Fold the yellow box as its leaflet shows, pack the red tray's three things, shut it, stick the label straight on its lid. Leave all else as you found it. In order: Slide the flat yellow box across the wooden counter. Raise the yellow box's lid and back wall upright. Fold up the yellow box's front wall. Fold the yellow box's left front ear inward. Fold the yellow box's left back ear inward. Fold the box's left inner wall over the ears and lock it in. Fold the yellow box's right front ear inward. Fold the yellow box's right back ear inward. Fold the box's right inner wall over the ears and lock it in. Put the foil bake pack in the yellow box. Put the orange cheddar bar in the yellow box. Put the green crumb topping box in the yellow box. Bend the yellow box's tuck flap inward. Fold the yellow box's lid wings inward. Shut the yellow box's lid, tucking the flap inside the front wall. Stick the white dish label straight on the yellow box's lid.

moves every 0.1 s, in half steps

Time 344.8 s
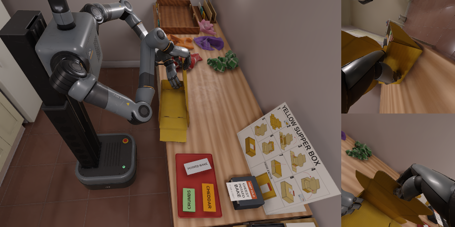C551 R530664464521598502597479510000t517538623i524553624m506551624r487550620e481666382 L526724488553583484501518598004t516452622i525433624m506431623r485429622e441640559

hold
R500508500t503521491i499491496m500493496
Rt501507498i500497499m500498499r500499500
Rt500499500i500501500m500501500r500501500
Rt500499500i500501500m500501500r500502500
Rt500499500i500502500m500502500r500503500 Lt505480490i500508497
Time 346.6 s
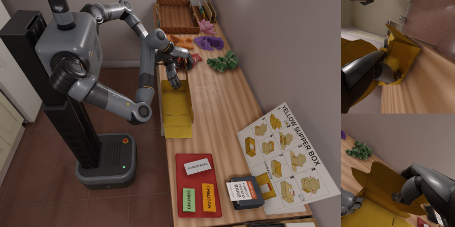C551 R530665464521598502597479510026t517525623i525568625m506568625r486568621e480666382 L526723488554583484502519598004t517452622i525432624m506431623r486432621e440640560

R497498500
hold
R497498500
R497498500
hold
hold
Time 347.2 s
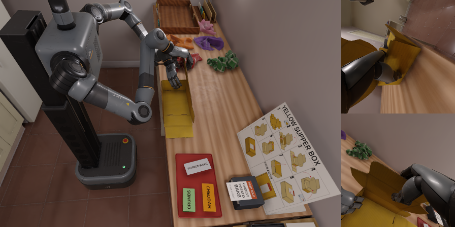C551 R530665464521598502597479510027t517525623i525568625m506568625r486568621e480666382 L526723488554583484502519598004t517452622i526431624m506431623r486432621e440640560

R502480499t500496500i500504500m500504500r500505500
R503460500t500490500i501509500m500510500r499510500
R503452500t500485500i501514500m500515500r499512500
R504454499t500487500i501513500m500513500r499512500
R504452499r499509500 Lt502483492i500511497m500507497r500505498
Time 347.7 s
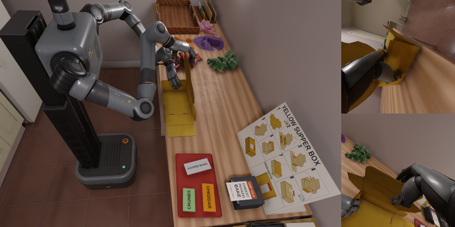C551 R531655464521598502597479510052t517512623i527581625m506582625r484580621e483662385 L526723488553583483501519598004t518451622i526431624m506432623r486433621e440640560

R503456500t500496500
R503472500r500502500
hold
hold
hold
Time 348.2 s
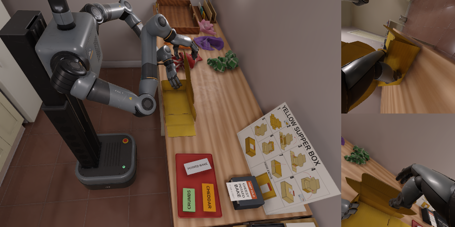C551 R532649464521598502597479510060t517508623i527585625m506585625r484585621e485659387 L526723488553583483502519598004t517451622i526431624m506432623r486433620e440640560

R462510475500488500500t500504500i500498500m500497500r500497500e488518465 L500500497504500502500
R425520454500476500500t500506500i500496500m500495500r500495500e472538434 L500502497508500503500
R412526444500472500500i500495500m500495500 L500502494508500503500
R414530447500474500500t500501500i500499500m500499500r500496500 L500502494508500503500
R423542466500476497500t500506500i500497500m500499500r500498500 L499502496508500503500
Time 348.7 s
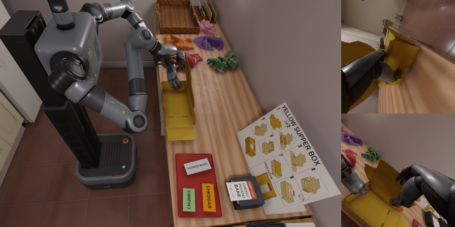C551 R512656453521598507593478530051t517513623i527581625m506581625r484580621e477668373 L526724487551585490501511599004t517451622i526431624m506432623r486433620e444637559

R432556485502478496500t500501500i500498500m500499500 L502504499508500503500
R440574504503482492500t500503500i500497500m500498500 L502504499508500503500
R447586515506484489500t500499500i500499500m500499500 L500504497508498503500
R450590522506484489500t500499500e446522447
R452590523506486489500e449516454 L500506500501500502500
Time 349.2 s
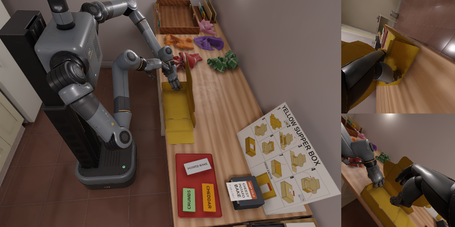C551 R497677456528595515584468543047t517515624i526578625m506579625r485579621e461677357 L526724487549587496500504600004t517451622i526431624m506432623r486433620e448632557

R453590525506486489500e447516461
R452592523506484489500e447514464 Lt503484492i500511497r499505498
R456592522506486489500e454512471 Li500511497r499505498
R463596521505488490500e459512480 Li500511497r499505499
R477598520503490495500e467510489 Li500511497r499504499
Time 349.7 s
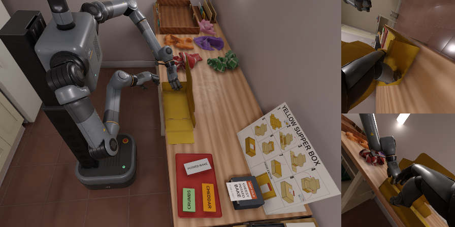C551 R485703462535590524574457552047t517515624i526578625m506579625r485579621e448681349 L526724487549587496501504600004t517451622i526431624m506432623r486433620e449632557

R493600517503494497500e475510498 Lt503484493i500511497m500507497r499504499
R505600515e482514507 Li500511497r499505499
R509596513e486514515 Li500511497r499505499
R507558508e494508511 Li500511497r499505499
R503520503 Li500511497r499505498
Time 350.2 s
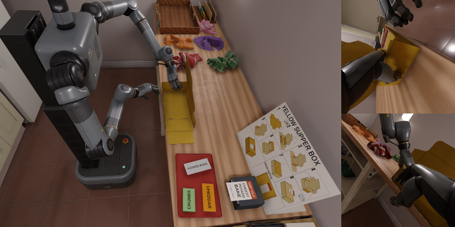C551 R485724465536590525573456552047t517515624i526578625m506579625r485579621e443684351 L526724487549587496501504600004t517452622i526431624m506432622r486433620e449632557

Li500511497r499505498
R502498499 Li500511497r499505498
Li500511497r499504499
R506496500 Li501511497r499504499
R511494501 Li501511497r499504499
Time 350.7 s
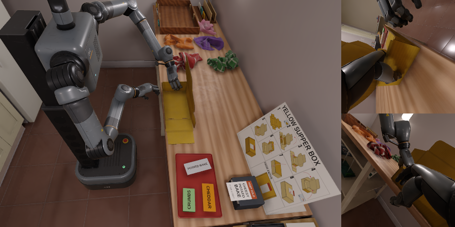C551 R486723465535590526573456552047t517515624i526578625m506579625r485579621e444684351 L526724487549587496501504600004t517452622i526431624m506432622r486433620e449632557

R513492499 Li501511498r499504499
R513494499 Li501511498r499504499
R511494501 Li501511498r499504499
R511492501 Li501511497r499504499
R513492499 Li501511497m500508497r499504499
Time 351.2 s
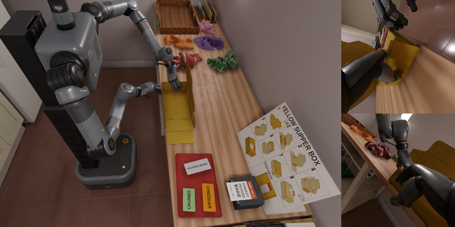C551 R489721465535590526573456552047t517515624i526578625m506579625r485579621e445683351 L526724487549587496501504600004t517452622i526431624m506432622r486433620e449632557

R513494499 Li501511497r499504499
R513492499 Li501511497r499504499
R511492501 Li501511497r499504499
R508496501r500503500 Li501511497r499504499
Lt502483492i501511497m500507497r499503499
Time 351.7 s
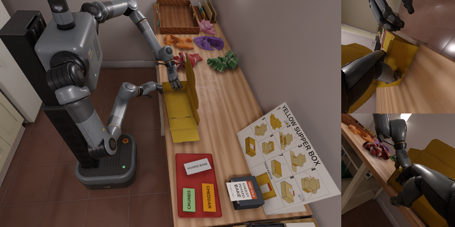C551 R492720465536590526573456552047t517515624i526578625m506579625r485576621e447683351 L526724487549587496500504600004t517452622i526431624m506433622r486435620e449632557

Rr500505500 Li501512497r499503499
Li501512497r499503499
Rr499506500 Lt502485493i501510497m500506497r499502499
Lt501490496i501507498m500503498r499501500
Lt501493497i501504499m500501499r499500500
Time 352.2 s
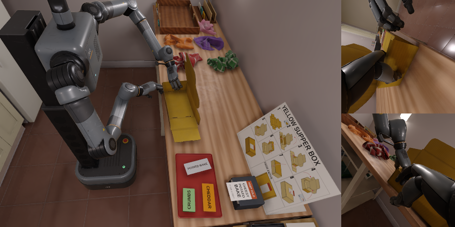C551 R492720465536590525573456552047t517515624i526578625m506579625r485578621e446683351 L526724487549587496500504600004t517452622i526430624m506432622r486435620e449632557

Rr500505501 Lt500495498i501503499m500500501r499499501
Rr500505501 Lt500497499i501502500m500500501
Rr500505501 Lt500498500i501502500m500499501
Lt500499500i501502500
Rr500504500 Lt501498499
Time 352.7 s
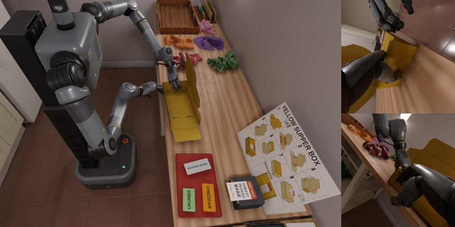C551 R492720465536590525573456552047t517515624i526578625m506579625r484580622e446683351 L526724487549587496500505600007t516454623i526429625m506431623r486434621e449632557

Lt500497499m500499501
Rr500503499 L497504500t500496499m500500501
R493500501 Lt501491497i500505499m500501500r500501500
R484500500500500500500 L497504500499500498500t502490497
R481502506500504500500r500501500 L499506498495500491500i500506499m500502500
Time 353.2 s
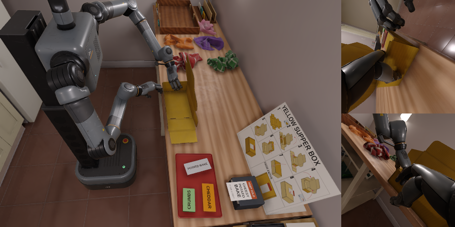C551 R490720465536590525574456551047t517515624i526578625m506579625r484582621e446683351 L526725487550586495500505600006t516453623i526430624m506431624r486433621e448633557

R485504516500508500500 L500506500491500484500t503491497i500505499m500502500
R489506530500514497500r500497500 L500510503493500485500i500504499r500504499
R494508542502518496500e490530559 L500514506496500490500i500504499
R498512549503522497500e491530572 L501518504
R501510547502522499500 L501522504500500494500
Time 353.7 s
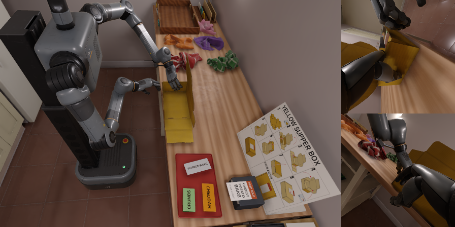C551 R488722475542589521580454539047t517515624i526578625m506579625r484580621e442690364 L526725486555583491500510599005t517453623i526431624m506431624r486432621e443640559

R501506531r500499500 L501522504t502489496i500505499m500502499r500503499
R502502511500504500500
hold
hold
hold
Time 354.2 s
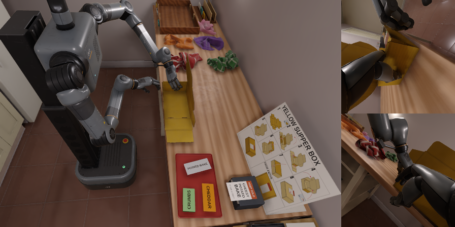C551 R488722477543588519581453536047t517515624i526578625m506579625r485579621e441692370 L526725487555583491500511599005t516452623i526431624m506431624r486432621e443640559

hold
R504502502
R507502502
R507502502
hold
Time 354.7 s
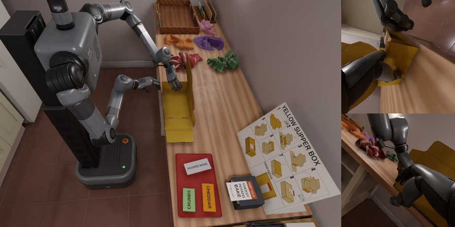C551 R488723477543588519581453536047t517515624i526578625m506579625r485579621e441692370 L526725487555583491500511599005t516452623i526431624m506431624r486432621e443640559

hold
L501524502
L501528502
hold
hold
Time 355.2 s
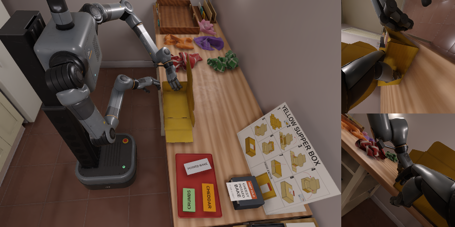C551 R488723477543588519581453536047t517515624i526578625m506579625r485579621e441692370 L526725486555583491500511599005t516452623i526431624m506431624r485431621e443640558

hold
hold
R508500503
R512496505500502500500
R515496505
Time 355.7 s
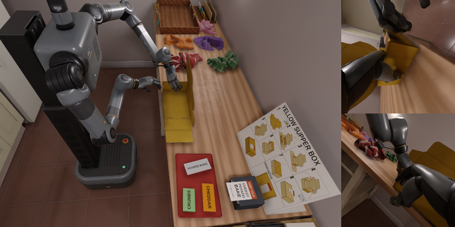C551 R489722478543588519581453535047t517515624i526578625m506579625r485579621e442692371 L526725486555583491500511599005t516452623i526431624m506431624r485431621e443640558

R514496504500502500500
R514496504
R514496507498502501500
R514496507
R515496505500502500500
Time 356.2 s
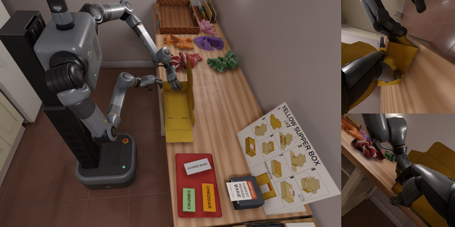C551 R492720479543588518582453534047t517515624i526578625m506579625r485578621e443692373 L526725486555583491500511599005t516452623i526431624m506431624r485431621e443640558

hold
Rr500503500 L503526503
hold
Rr500504501
Rr500504501 Lt502492497i500504499r500502499
Rr500504501 L503520503t501497499i500501500m500501500r500501500
Rr500504500 L503516503t500501500i500499500m500499500r500499500
Rr500505500 L501510502t500502500i500499500m500499500r500499500
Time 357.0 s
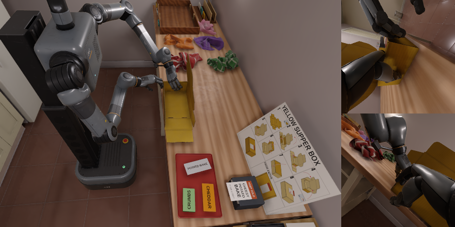C551 R493720479544588518582453533047t517515624i526578625m506579625r485578621e443692373 L526725486555583491500511599007t515453623i526430624m506430624r485431622e443640558

L500506503t500502500i500498500m500498500r500498500
L498502501t500502500i500498500m500497500r500497500
L498498501t500507500i501494500m500494500r499494500
R501500502 L498498501t501516500i501488500m500491500r499492500
Lt502524499i501488500m500494500r500496499
